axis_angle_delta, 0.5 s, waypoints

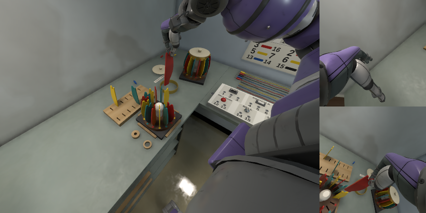R 415 -363 352, 11 -19 -98, 98 -13 14, 0, tips 15 40 124, 17 52 125, 6 45 63, -10 44 55. L 448 271 412, 0 0 -100, -100 0 0, 96, tips 15 12 123, 21 -106 124, 4 -106 125, -13 -107 122. Base. Head -41 49. Camera 113 -51 557, 49 -42 -76, -65 -76 0

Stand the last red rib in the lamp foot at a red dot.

right position: -2.0 -2.0 -7.3; rotation: 0.00 0.10 -1.00 9.1; thumb: 0.3 2.0 -0.9; index: 0.4 -2.1 -1.1; middle: 0.0 0.0 0.0; ring: 0.0 0.0 0.0
left position: 0.0 0.0 0.0
base: 0.0 0.0 0.0
